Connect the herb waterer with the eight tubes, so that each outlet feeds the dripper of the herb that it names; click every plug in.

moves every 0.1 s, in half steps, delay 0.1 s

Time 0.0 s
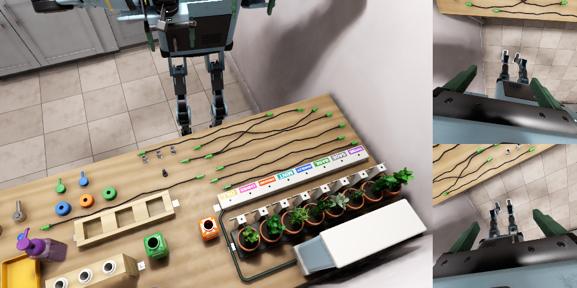C562 R473656414500600500401500484110e396615419 L536654450500600500401501484110e609619461

hold
R501508498e503526483 L501508498e500516488
R500524496502500501500e512570458 L500522496503500499500e500542469
R500544496e519608442 L500540496504500500500e497566456
R500552496502500501500e524620442 L500550496e497576456
R501552498e527616448 L501560494503500502500e500578462
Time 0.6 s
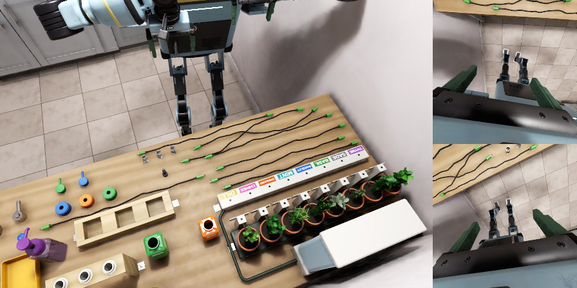C562 R473665413500600502401500484110e400636408 L536663449500600503401501484110e608632453

R499546502e527600460 L502566492506500501500e503574469
R499536502497500501500e522576471 L504558490507500500500e502560478
R499532502e516556482 L501552491507500500500e502552482
R501534503e510546487 L500552493508500502500e502554485
R501526503498500499500e504532493 L501542494506500501500e501548487
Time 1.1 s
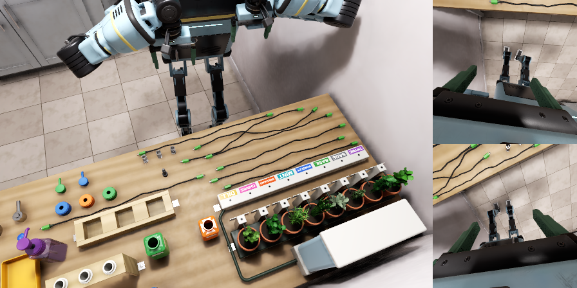C562 R473676413500600501401500484110e405656400 L536679446499600509401501484110e609650447

R499512502e504518498 L502520497e498530492
hold
R499498502
hold
hold
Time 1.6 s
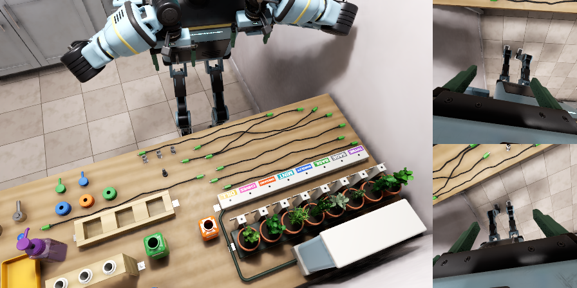C562 R473677414500600500401500484110e405658400 L536681446499599510401501484110e609653446

hold
R502502501
R501502506503502499500
R503506511507504497500e496498502
R503508514512506496500e491498504
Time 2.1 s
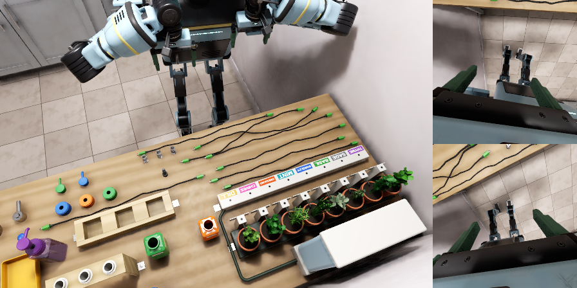C562 R473678415501600502401502486110e405658400 L536681446499599510401501484110e609653446

R506508520515508495500e483498504
R508510526520510494500e485498505
R510510534526514492500e480500506
R511508540531518491500e477502507
R513502543534522490500e476500509
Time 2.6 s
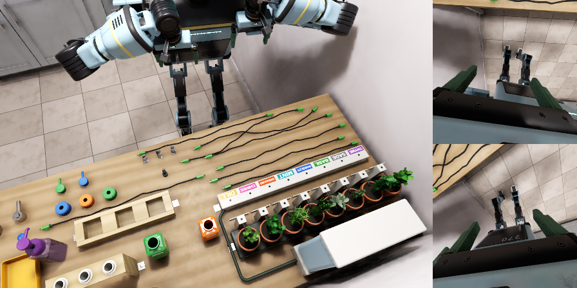C562 R476680423509597523400510499110e400658402 L536682446499599510401501484110e609653446

R517498545539526491500e473500509
R520492548546532491500e470504510
R525484548552536492500e467502512
R528476543555540494500e466502514
R532466536558546493500e462504516
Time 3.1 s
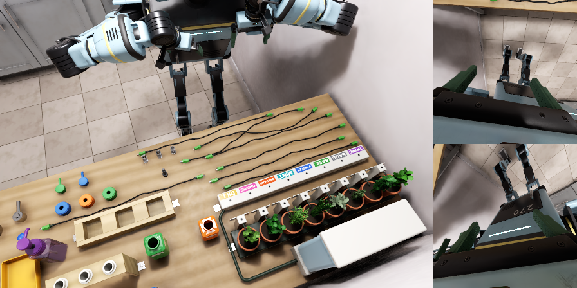C562 R482677435529578556407510535110e392658405 L536682446499599510401501484110e609653446

R535456524562550494500e460502520 L500500500
R539450510568554497500e462504519
R540444492572556497500e461506521
R543440472577558498500e458506523
R541440452580560500500e463508522
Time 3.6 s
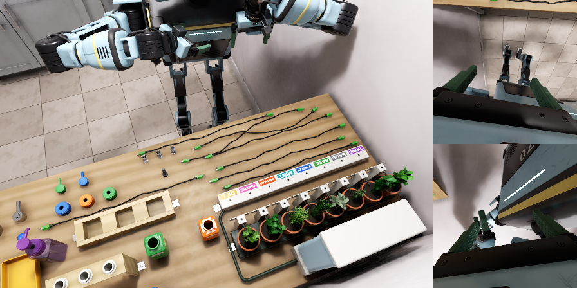C562 R492663436565533568436475573110e381659411 L536682446499599510401501484110e609654446

R537444436580560500500e467514520
R530454420580558500500e470514519
R523470409579554502500e471514517
R516488402575552504500e473512517
R509508398574552506500e476512516
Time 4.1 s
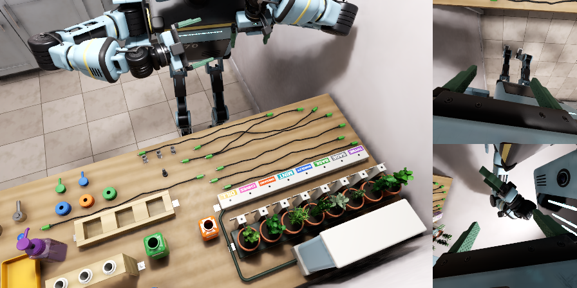C562 R500653413594494533475421556110e373662416 L536682446499599510401501484110e609653446

R500526397572550509500e482508515
R491546400572548513500e479510515
R482564407569546517500e479510515
R474580416568544519500e482510515
R466588430566542519500e481506516
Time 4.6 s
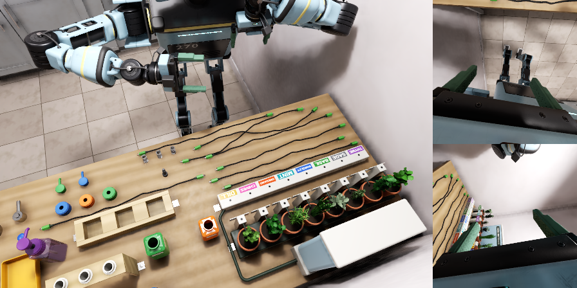C562 R497664389599498489499400505110e369664419 L536682446499599510401501484110e609653446

R463596446562538522500e484508514
R459596463557534521500e484506514
R457598478555528522500e488510512
R458590488553526521500
R460586501548522520500
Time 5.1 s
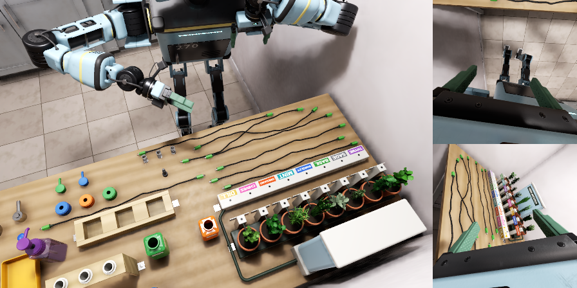C562 R485693377587534465510417445110e364667423 L536682446499599510401501484110e609653446

R461578509542518519500
R464564513536516518500
R470554514531512514500
R476544516526510511500
R482534515520508510500
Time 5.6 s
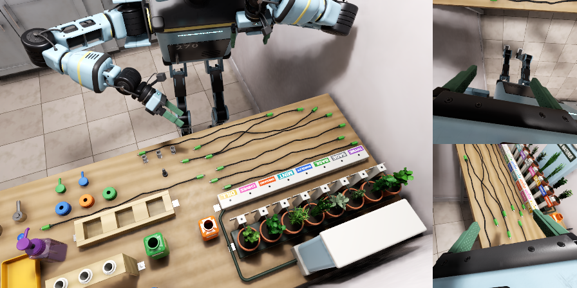C562 R475710381576557468510442419110e362668426 L536682446499599510401501484110e609653446

R487522510513504506500
R492512505507502504500
hold
R500500500
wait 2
L495502497499502502500
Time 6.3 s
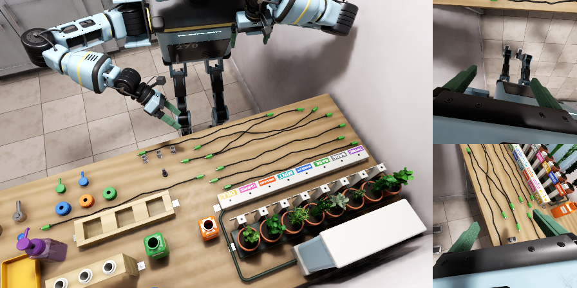C562 R473713382573562470510448415110e361668426 L536682446499599510401501484110e609653446

L482504487492510502500e490490494
L462510467478524501500e475474487
L442512453467538501500e462462481
L433512449465544500500e455456482
L441508454468540499500e459462487
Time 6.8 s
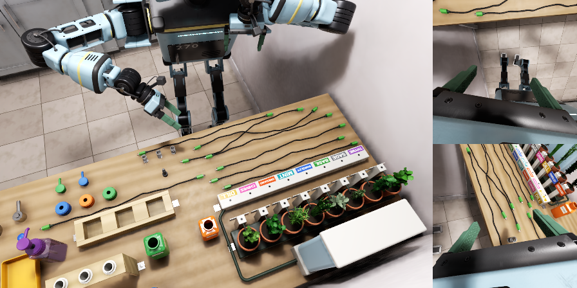C562 R473713382573562470510448415110e361668426 L527684438498600493400499506110e601646442

L464506471478526498500e476478493
L486502489e491488499
L497500498497502501500
hold
hold
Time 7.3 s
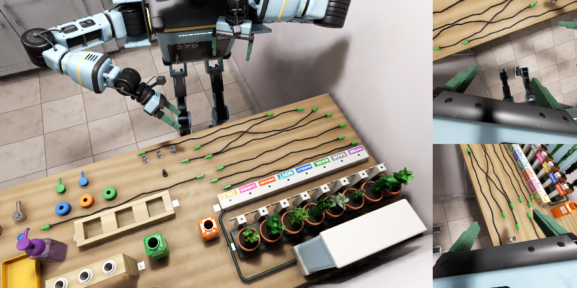C562 R474713382573562470510448415110e361668426 L520685433497598480403502522110e598643441

B501499502
B504495509
B508490518
B512485528
B515480537
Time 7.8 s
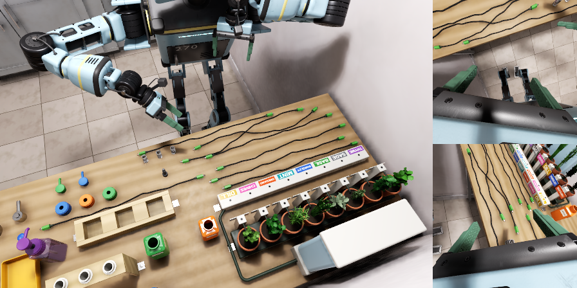C562 R477713378574562474514448416110e362668416 L520685432498598480401501517110e597643443

B519475545
B522472551
B525470557
B527468561
B528467563
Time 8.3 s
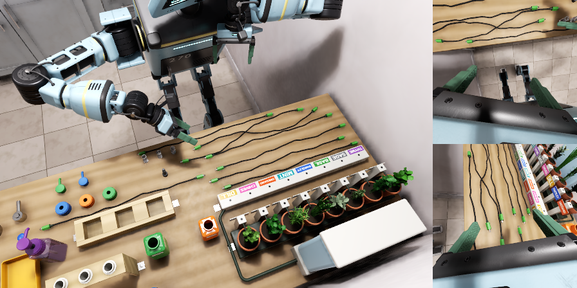C562 R489713364578562490531448421110e370668378 L522685425502598480400501497110e595643452

B528466564
B528466564
B527467563
B526469559
B524471555
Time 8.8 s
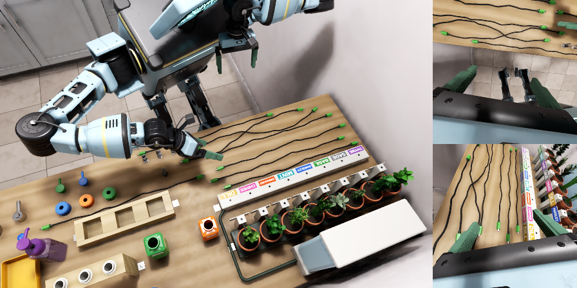C562 R508713350578562509549448430110e389668335 L525685417507598481404501473110e590643461

B521474549
B517478542
B514482533
B510486524
B506491515
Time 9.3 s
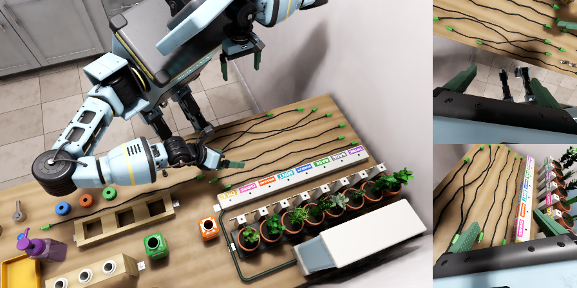C562 R522713344576562520559448438110e406668312 L528685412509598482409501459110e586643466

B503497506
hold
hold
hold
hold
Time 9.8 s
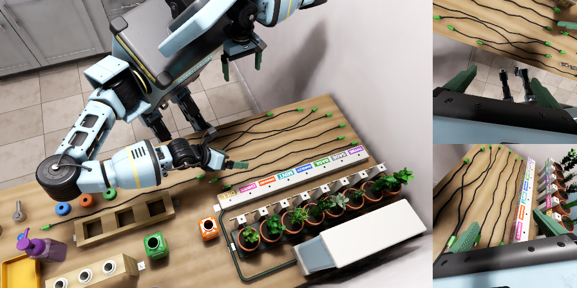C562 R523713344576562521559448439110e407668310 L529685412510598482409501458110e586643466

R500504496495504511460 L529510492507512497460
R501506494492510521460 L559518485514526492460
R504506493491512525460 L571524480517530492460
R502506492490510527460 L569524479517530492460e512528500
R501506491490510527460 L568522481518528490460e505508508
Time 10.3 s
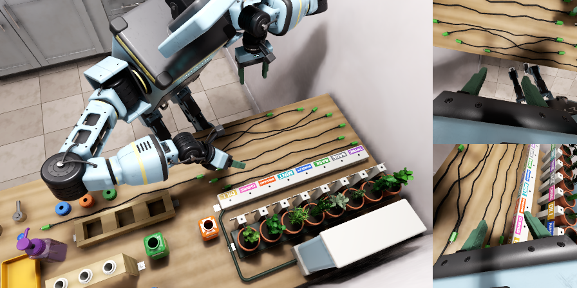C562 R523715342565575511563455437061e415662310 L542690408512599492403510479057e589650466

R501506491490510524462 L568520481518528490466e501500506
R500506493490510524500 L568520481515530491500e498496503
R501506491490512527500 L569522479515530491500e499498502
R500506493490512527500 L569522479517530492500e499500497
R500504493490510524500 L569520479517530492500e496492495
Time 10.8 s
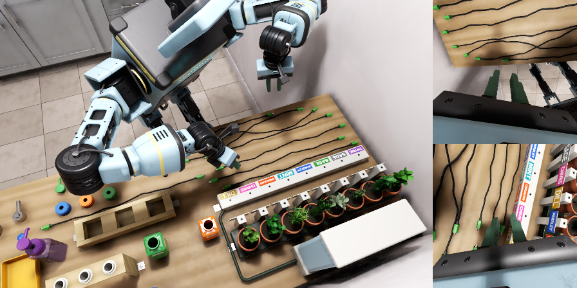C562 R523716340545589498566465434023e427654311 L561696403520598504402519509023e589650467

R500504493490510524500 L566518480515530491500e498498492
R500504493490512527500 L566520480515530491500e499506486
R500504493490512527500 L569522479517530492500e499506483
R500504493491510525500 L569522479517530492500e495496485
R500504493491510525500 L567520478516530489500e493494484
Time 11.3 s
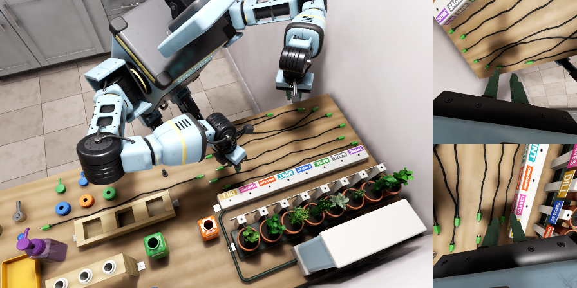C562 R523717338522597486567475430023e441647315 L580701397529595512411523539023e588650463

R498502492490510524500 L567518478516530489500e497504482
R500500493490510524500 L569520479515530491500e500512481
R500502493491510525500 L569522479517530492500e499510483
R500502493490512527500 L569520479517530492500
R500500493489512526500 L569518476515530491500
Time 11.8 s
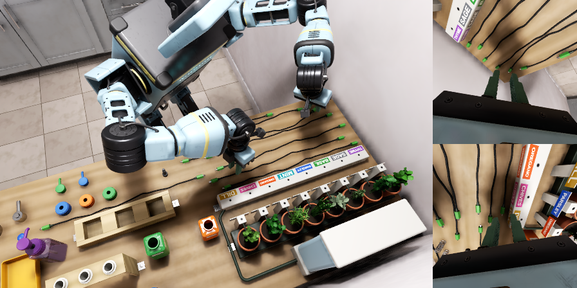C562 R523718336496597477564485425023e455643321 L599707391541589517428521566023e588652458

R499502494490510524500 L569520476515530491500
R499502494491510525500e547496527 L569520476517530492500
R499500494491510525500 L569520476517530492500
R500500493490510524500 L569520476515530491500
R500500493490510524500 L569520476515530491500
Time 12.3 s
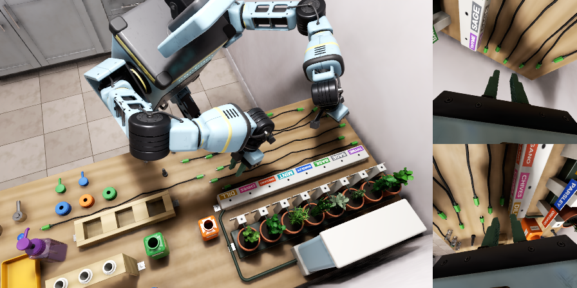C562 R523718335471591470559493420023e468643328 L618712384553583517451513586023e587657451

R499498494491512525500 L567520475515530491500
R499498494490512527500 L567520475515530491500
R500500496489510526500 L567522475517530492500
R500506496491508523500 L563526478514528492500
R500520496493508519500 L553536479511524493500
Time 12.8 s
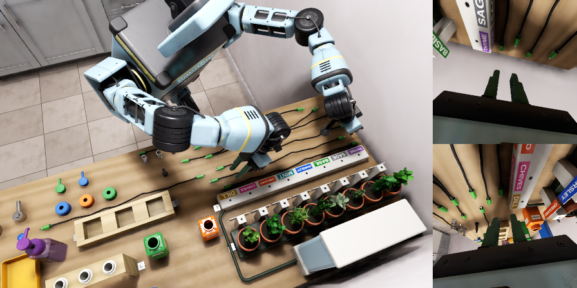C562 R523718334447578467552499414023e480648335 L637718378564576514477502597023e586664445

R500550496494506513500e531534514 L533562485508516495500
R499574497e526540507 L514578492
R500552500 L504554498501502498500
R500516500 L500516500
L497500501
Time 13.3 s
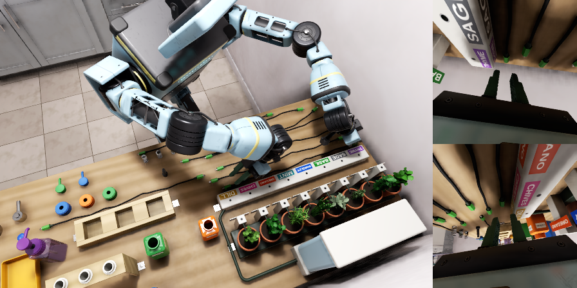C562 R523730333442574467549499413023e485655337 L641731376566574512485498599023e586672442

hold
R500502500500500500504 L502504501499500502505
R492512498 L509512501
R484522495 L514520504
R480526495502500501500 L515524502
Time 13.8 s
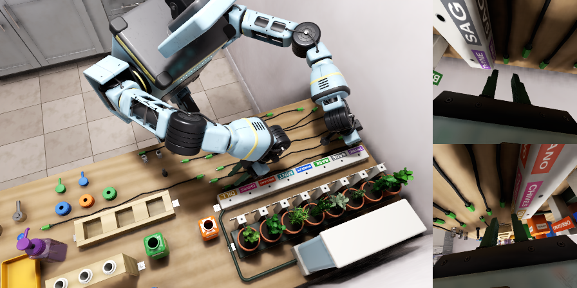C562 R521732333442574467549499413027e485656335 L643734376566574511484499599028e586673442

R480528495 L517524503
R483530497 L512526503
R489530498 L508528502
R496530500 L502532501
R500530500 L500530500
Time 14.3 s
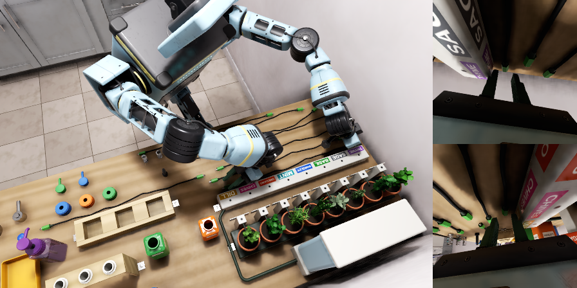C562 R517740332442574467549500413027e484660333 L645741377566574511485499599028e586678441

R500522500 L500522500
R500514500e509506505 L500514500
R500508500 L500506500
hold
L500504500500500500500
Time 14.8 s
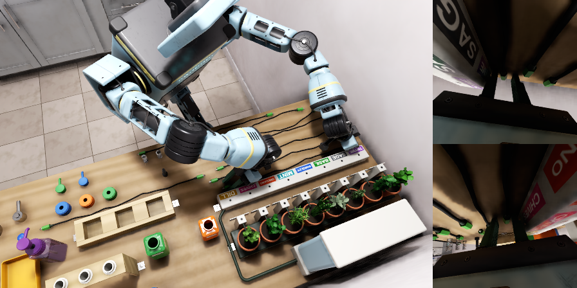C562 R517743332442574467549500413027e485662333 L645744377566574511485499599028e586680440

R500504500502500501473 L500504500500500500472
hold
hold
hold
hold
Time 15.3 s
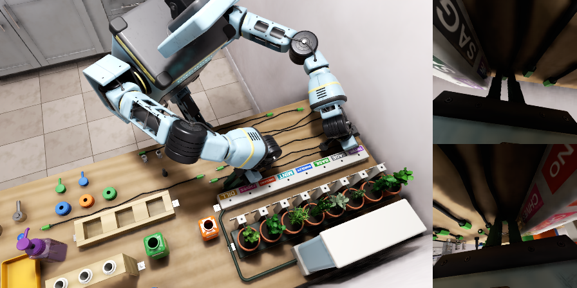C562 R517743331442574467549500413013e485662333 L645744377566574511485499599013e586680440

hold
R498468503508500486500 L494468499498500515500e501472506
R495432504517500473500 L485432498496500530500
R487422502518500467500 L472418497492500535500
R477434502520500468500 L462434498493500538500
R477440502519500469500e405454463 L462440498493500538500
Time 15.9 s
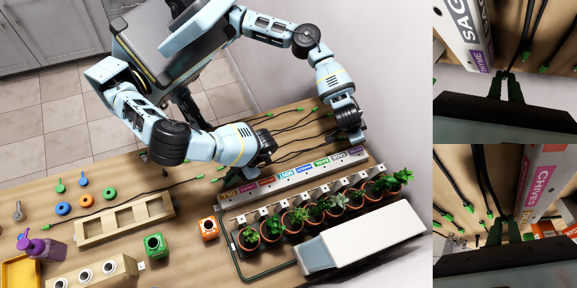C562 R516732332455585474550500413013e473652327 L642733377552585509485499599013e586673443

R480442502519502469500e405474463 L462444498494498536500
R482446506516502470500e410494463 L463446499492496532500
R485452505513504471500e417500470 L466452498489492529500
R490458505510508476500e434498481 L476462501488486523500
R495464509506510478500 L482472506486480519500
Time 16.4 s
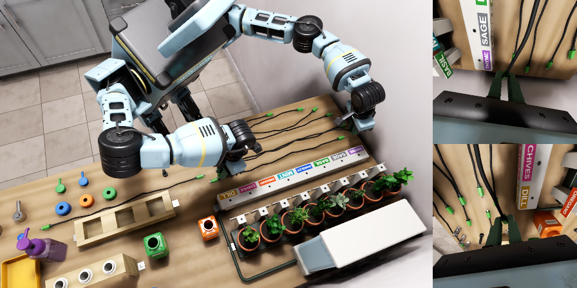C562 R510716333484598490547498412013e444646316 L631717376521598503480502598013e586666444

R500472512504512479500 L489480507483474513500
R502476513503512480500 L491484506480470509500
R503480511502514482500e471504494 L493486507480470509500
R503480511502514482500e473514490 L495488509482470510500
R503478511502514482500e475514491 L494488506482470510500
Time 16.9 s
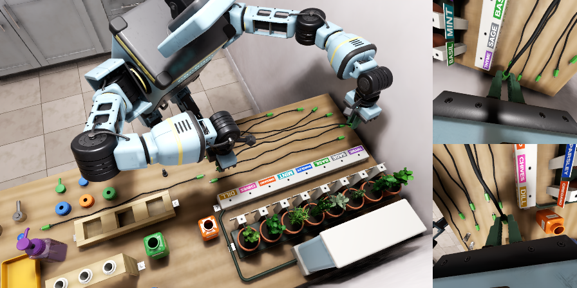C562 R510708336502600493536493407013e435647314 L628712378510599489454514588013e590665454

R505478510502514482500e476502497 L494486506480470509500
R513482510501514484500 L497490505481470507500
R521484511501514484500e497504498 L498494503481470507500
R535490512502512485500e513516494 L501502498480470509500
R545494511502512485500 L503506495482470510500
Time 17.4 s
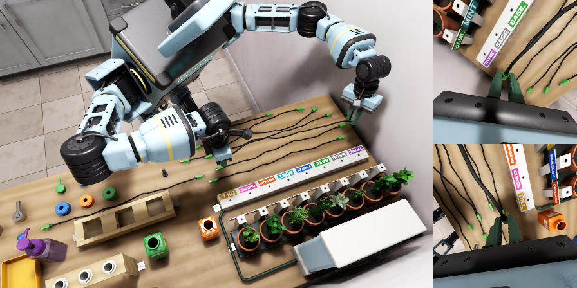C562 R514703339517598493522489403013e432648314 L627710379508596474430524567013e593667464

R556496511501512484500 L505510491482470510500e505506522
R562498510499512486500 L506512490480470509500
R565500509501510487500 L508512491481468507500
R566500510502510485500 L508514491481468507500
R565500509501510484500 L509512489480470509500
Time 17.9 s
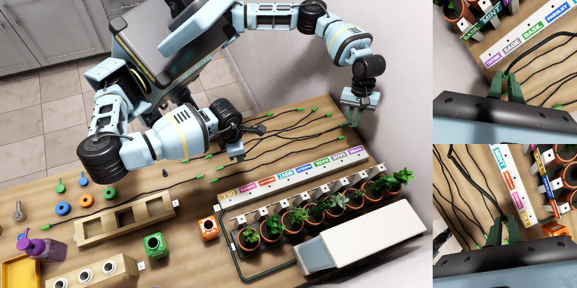C562 R530702342530595491510488401013e443648315 L629713377510591460412527539013e595670470

R565500509499512486500 L506514490480470509500
R566498510499512486500 L508512491481470507500
R566498510499510486500e543496517 L508512491481470507500
R565498509502510485500e541496518 L508512491480470509500
R565498509502512485500 L508512491480470509500
